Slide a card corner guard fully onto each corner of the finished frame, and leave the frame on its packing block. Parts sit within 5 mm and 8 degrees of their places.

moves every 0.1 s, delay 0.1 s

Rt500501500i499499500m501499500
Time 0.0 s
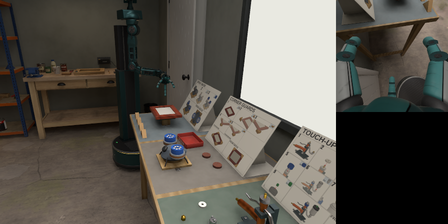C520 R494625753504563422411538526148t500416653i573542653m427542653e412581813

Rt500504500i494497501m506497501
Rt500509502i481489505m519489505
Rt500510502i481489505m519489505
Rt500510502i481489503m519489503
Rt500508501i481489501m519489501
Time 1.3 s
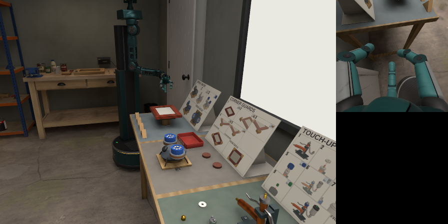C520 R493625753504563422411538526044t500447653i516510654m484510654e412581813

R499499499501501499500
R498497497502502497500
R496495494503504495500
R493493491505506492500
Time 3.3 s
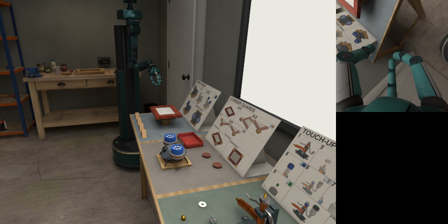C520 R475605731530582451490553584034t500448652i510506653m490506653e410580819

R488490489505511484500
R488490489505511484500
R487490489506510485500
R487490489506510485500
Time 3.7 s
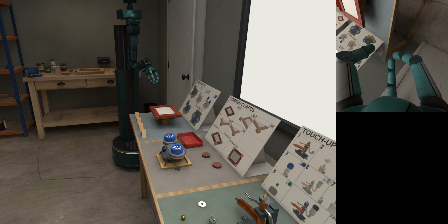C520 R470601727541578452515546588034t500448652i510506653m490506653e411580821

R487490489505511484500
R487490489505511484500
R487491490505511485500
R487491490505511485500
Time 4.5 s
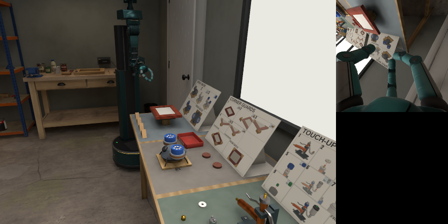C520 R460593718558560445559515579034t500448652i510506653m490506653e413580822

R487492492502511484500
R487493492503511484500
R487493492503511484500
R487492492503511484500
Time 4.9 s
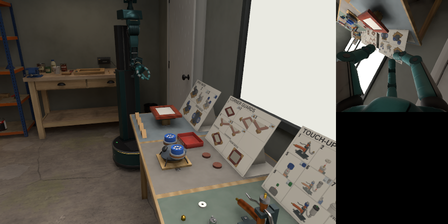C520 R455590715562549439571499571034t500448652i510506653m490506653e414580824

R487492492502512484500
R487492493502512484500
R487494494502511484500
R487493494501511484500
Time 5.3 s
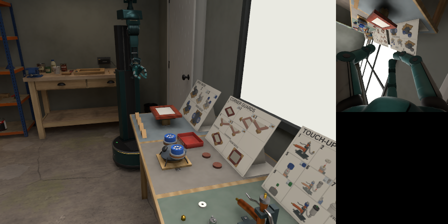C520 R449586712561537430579480558034t500448652i510506653m490506653e414580824

R487494495501511484500
R487494495500512484500
R487495496500512484500
R487494496500512484500
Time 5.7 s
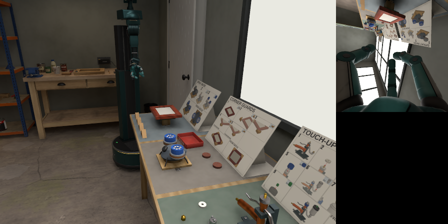C520 R444583709556523420580461545034t500448652i510506653m490506653e415579826

R486494495500512484500
R487494495500512484500
R487495495500511484500
R487495496499511484500
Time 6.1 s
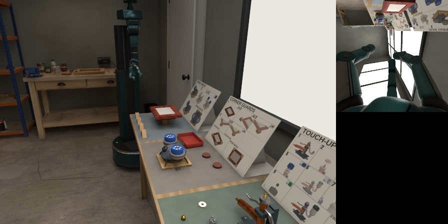C520 R438580707545511412576442531034t500448652i510506653m490506653e415579827

R490496497499509487500
hold
hold
R499499499500501499500
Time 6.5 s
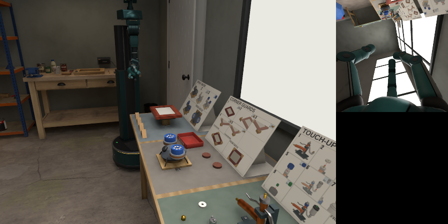C520 R435579706538504407569432525034t500448652i510506653m490506653e415579827

R495497498500505494500
R490496497500509488500
R487495497499511485500
R487495497499511484500
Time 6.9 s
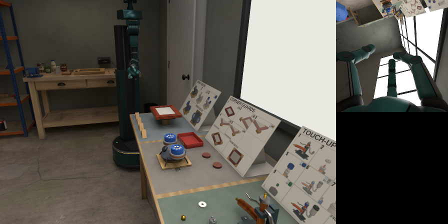C520 R432578705530500405563425519034t500448652i510506653m490506653e415579827

R487495497498512484500
R486496498498512484500
R486496498497512484500
R487495498497512484500
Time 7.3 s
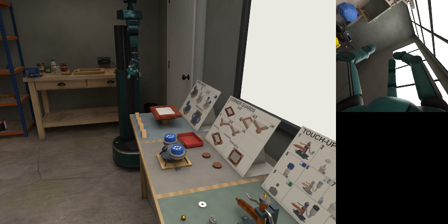C520 R425575704510492401544411512034t500448652i510506653m490506653e414579826

R487495498497512484500
R486496498498512484500
R486496498498512484500
R486495498498512484500
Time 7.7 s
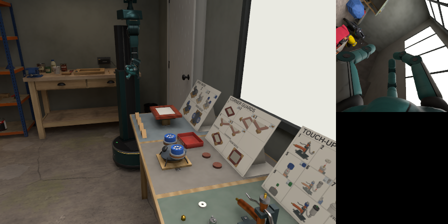C520 R419574703493488401527404509034t500448652i510506653m490506653e414580824

R486495498497512485500
R486495498497512485500
R486497499497512485500
R486497500496512484500
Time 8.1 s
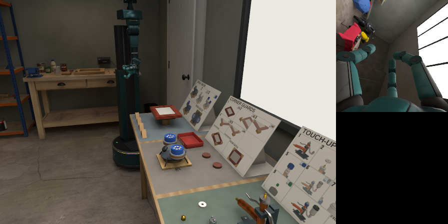C520 R413572703473488404507401511034t500448652i510506653m490506653e415580821

R485497501496512484500
R485497501496512485500
R485497501496512485500
R485497500496512485500
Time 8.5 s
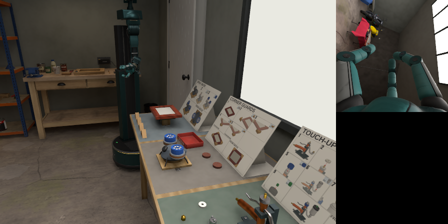C520 R406571703455490411488402517034t500448652i510506653m490506653e416580818

R485496500496512484500
R485496501496512485500
R485497501496512485500
R484497501496512485500
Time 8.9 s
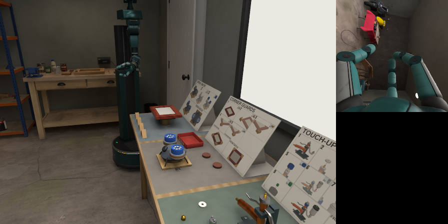C520 R399569704439497421471408526034t500448652i510506653m490506653e417581813

R484497501495512485500
R483497502495512485500
R483498503495512485500
R483498503495513485500
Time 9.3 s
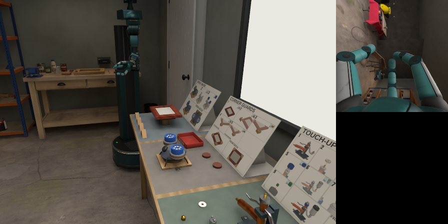C520 R391569705425508434456420540034t500448652i510506653m490506653e418581808

R483498504494513485500
R483498504494512485500
R483499504495512485500
R482498504495512486500
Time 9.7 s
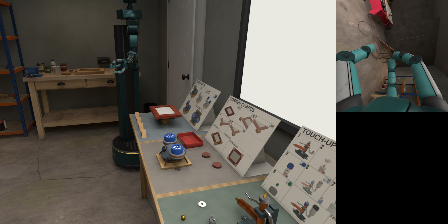C520 R385568707418519445449433553034t500448652i510506653m490506653e418580803

R482499504494512486500
R482498504494512485500
R482499505495512485500
R481498505494512485500
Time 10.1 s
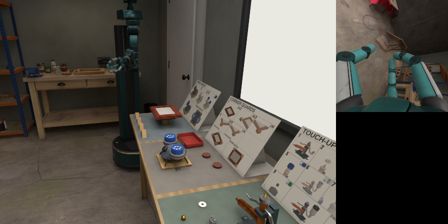C520 R377568709415533458447449567034t500448652i510506653m490506653e417579797

R480500506494512486500
R480500507494512486500
R480500508494512486500
R480500508493512485500
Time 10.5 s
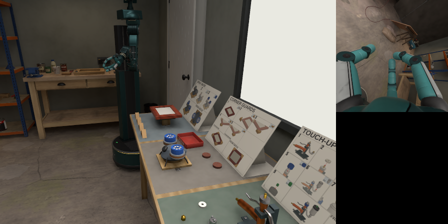C520 R369569712417547469451466580034t500448652i510506653m490506653e414578793

R480501508493512485500
R479501508493512486500
R479500508493512486500
R480500509494512486500
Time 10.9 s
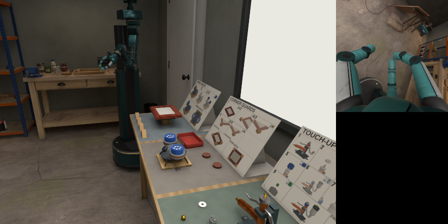C520 R361569716424561477460484590034t500448652i510506653m490506653e410577789

R481500508494511487500
R483501507495510489500
R488501505496507492500
R493500503498505494500
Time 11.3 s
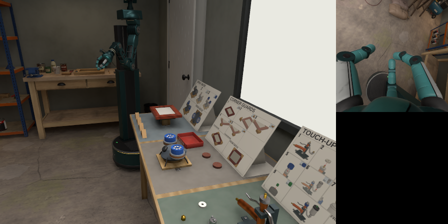C520 R353570719433572483473498596034t500448652i510506653m490506653e405576787

R497500502
hold
hold
hold
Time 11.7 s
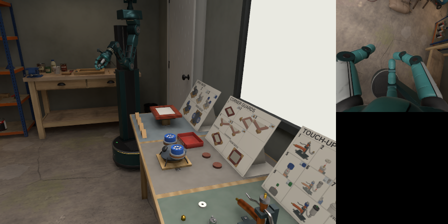C520 R352570720435575484475500597034t500448652i510506653m490506653e405576786

B500500498
B500500491
B500500481
B500500470
R499500500 B500500460
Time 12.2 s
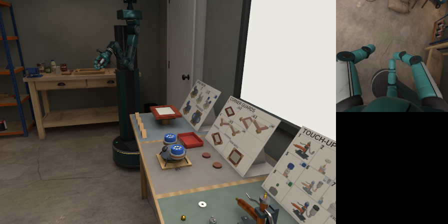C520 R349570722435574486479500598034t500448652i510506653m490506653e403576786

R498500500 B500500451
B500500443
B500500436
B500500430
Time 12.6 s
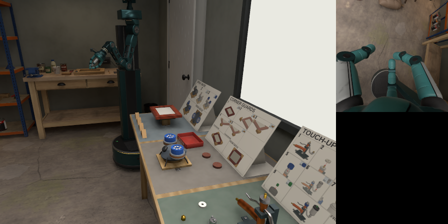C520 R331570733433574497496500600034t500448652i510506653m490506653e396576787

R500500501 B500500425
B500500420
B500500416
B500500415
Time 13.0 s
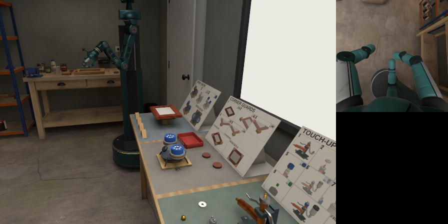C520 R311570752434574512518500598034t500448652i510506653m490506653e387576791

B500500415
B500500416
B500500418
B500500421
